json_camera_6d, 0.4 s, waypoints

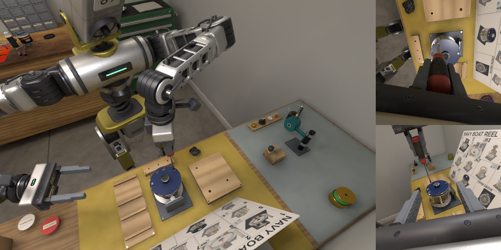R -283 155 489, 98 -4 21, 17 73 -66, 66. L -57 60 530, 4 66 75, 10 74 -66, 29. Base. Camera 692, -5 -66 -75
{"right": {"position": [-0.283, 0.155, 0.489], "rotation": [0.127, -0.682, -0.720, 0.173, 0.730, -0.661], "gripper": 0.066}, "left": {"position": [-0.057, 0.060, 0.530], "rotation": [0.994, -0.103, 0.033, 0.099, 0.743, -0.662], "gripper": 0.029}, "base": [0.000, 0.000, 0.000]}

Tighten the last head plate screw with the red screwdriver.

{"right": {"position": [-0.283, 0.155, 0.489], "rotation": [0.127, -0.682, -0.720, 0.173, 0.730, -0.661], "gripper": 0.066}, "left": {"position": [-0.056, 0.060, 0.529], "rotation": [0.526, -0.653, 0.544, 0.849, 0.369, -0.378], "gripper": 0.000}, "base": [0.000, 0.000, 0.000]}
